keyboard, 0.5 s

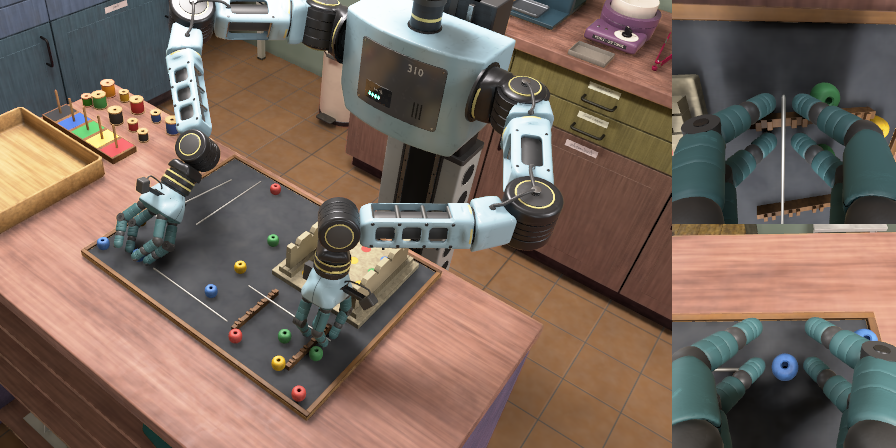R -305 909 901, -48 62 -63, -80 0 61, 32, tips 18 -24 131, 19 24 131, -19 25 131, -19 -24 131. L 47 919 739, -6 98 -16, -60 -17 -78, 11, tips 19 14 131, 19 -14 131, -19 -14 131, -19 14 131. Base. Camera 949, 5 67 74, 100 -8 0

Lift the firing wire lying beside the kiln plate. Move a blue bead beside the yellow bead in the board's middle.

R> x11 thumb 0 7 0 index 0 -6 0 middle 0 -7 1 ring 0 6 0 L> x11 thumb 0 -8 0 index 0 7 0 middle 0 7 0 ring 0 -7 0
